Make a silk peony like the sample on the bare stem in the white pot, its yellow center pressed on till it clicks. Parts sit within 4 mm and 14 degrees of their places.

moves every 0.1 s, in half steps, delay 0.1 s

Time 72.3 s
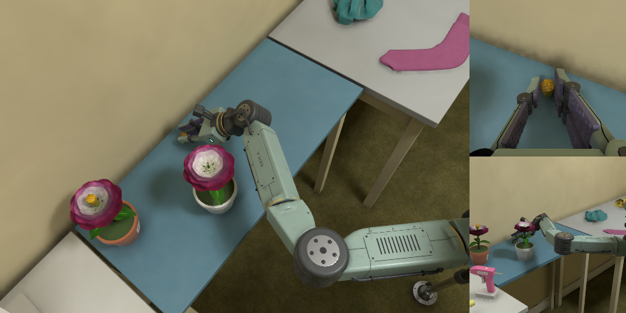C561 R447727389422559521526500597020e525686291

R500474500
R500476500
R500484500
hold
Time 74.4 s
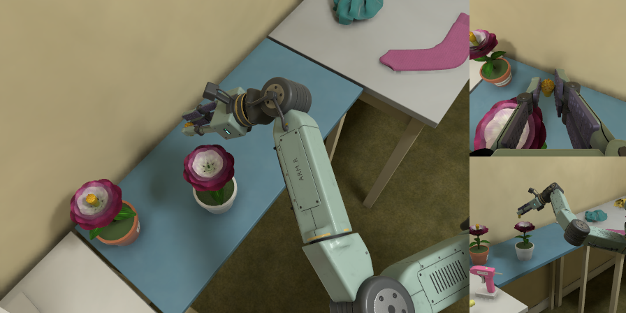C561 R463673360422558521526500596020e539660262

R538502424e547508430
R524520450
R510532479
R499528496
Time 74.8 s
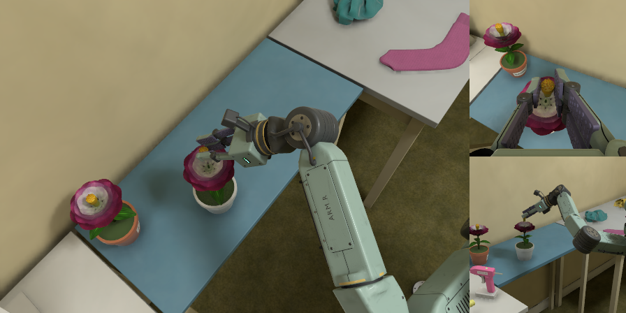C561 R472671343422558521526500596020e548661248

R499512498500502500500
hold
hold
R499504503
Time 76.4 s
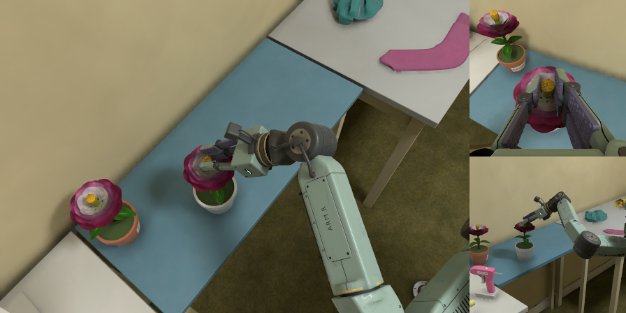C561 R472679342421558522527500596020e548666246

R500526500
hold
R498524501
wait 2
R498516501
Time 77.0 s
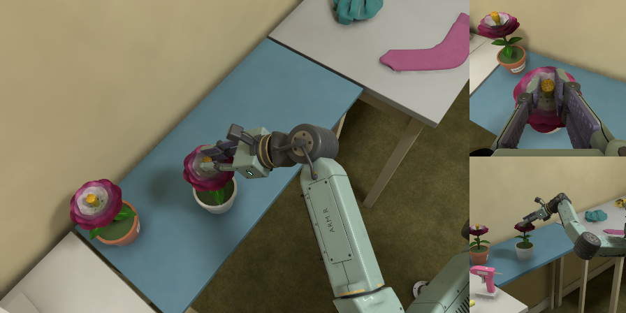C561 R472680342420556522527500596020e549667245

R498510501
R498502501
R498496501
hold
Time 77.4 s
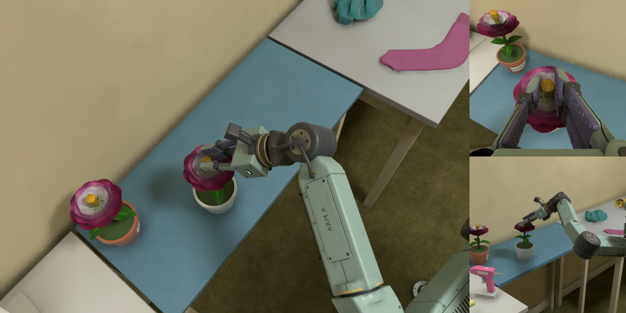C561 R472680342422558522527500596020e548666246

hold
hold
R502498499
R502500499500500500514
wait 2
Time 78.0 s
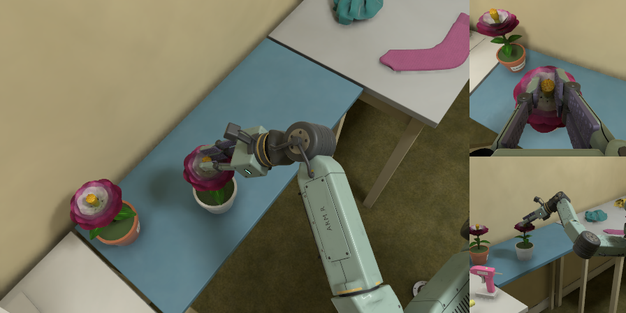C561 R472680342422559522527500596020e548666246

hold
hold
R501502502
R501498502500500500517
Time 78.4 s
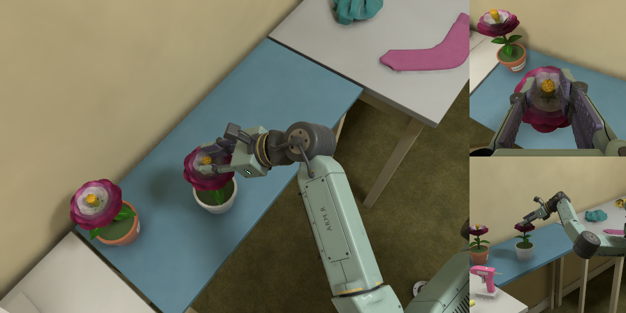C561 R472679342422559522527500596034e548666246

R501478502
R503456501
R516442494
R532438490
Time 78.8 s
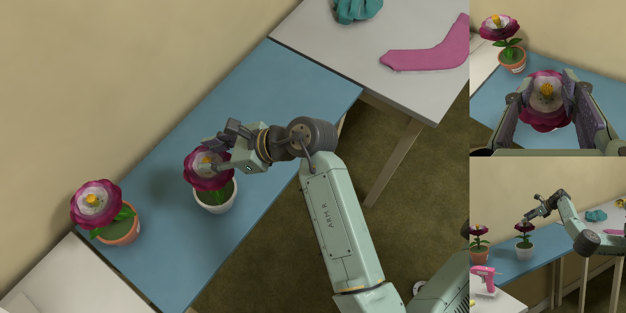C561 R472675342422559522527500596046e549663247

R552446484
R563458482
R557468484
R544478487
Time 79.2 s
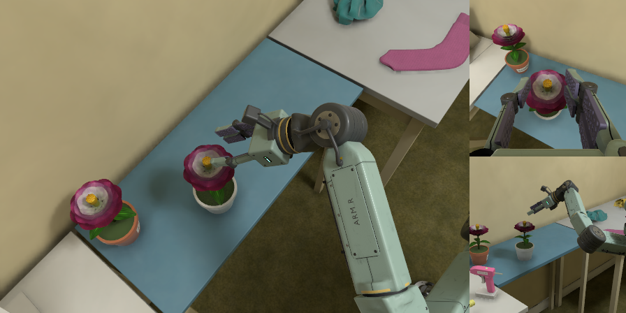C561 R483663339422559522527500596051e554658244

R524490493
hold
hold
hold
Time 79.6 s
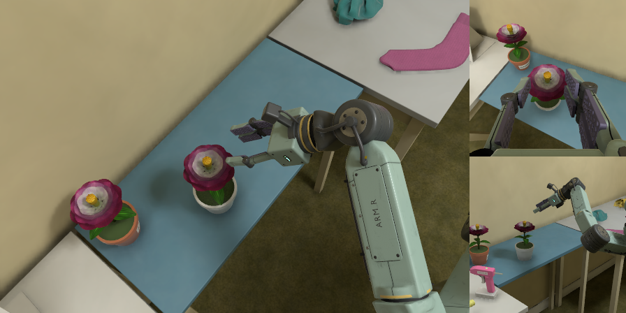C561 R489660338422559522527500596051e556656242

hold
hold
hold
hold
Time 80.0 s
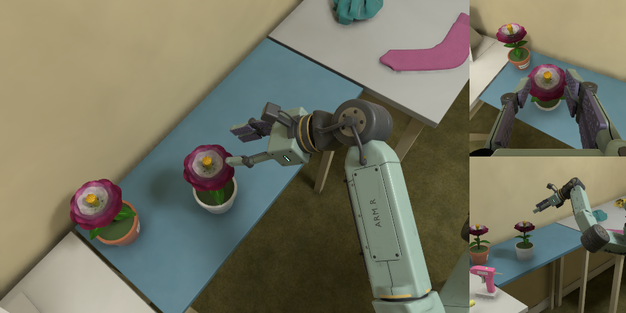C561 R489660338422559522527500596051e556656242

hold
hold
hold
hold
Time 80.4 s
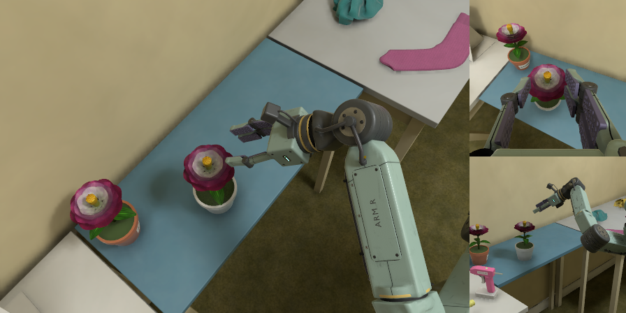C561 R489660338422559522527500596051e556656242

done
